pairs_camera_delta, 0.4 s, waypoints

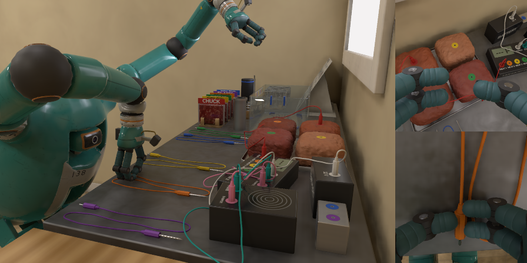R -178 125 878, -6 97 24, -34 20 -92, 3, tips 0 -11 129, 12 9 130, -12 9 130. L 184 -282 1035, 50 78 -37, -75 18 -63, 22, tips 0 20 130, 12 -19 131, -12 -20 131. Base. Camera 346, -1 -97 -26

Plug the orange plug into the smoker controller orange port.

R: position x=+15 y=-26 z=-24 rotation rx=+4.3 ry=-2.7 rz=-0.5 grip=-3 thumb thumb_x=+0 thumb_y=+19 thumb_z=-14 index index_x=+0 index_y=-16 index_z=-10 middle middle_x=+0 middle_y=-18 middle_z=-11 | L: position x=+0 y=+0 z=+0 grip=-1 thumb thumb_x=+0 thumb_y=+1 thumb_z=+0 index index_x=+0 index_y=-1 index_z=+0 middle middle_x=+0 middle_y=+0 middle_z=-1 | base forward=+0 left=+0 turn_left=+0.0
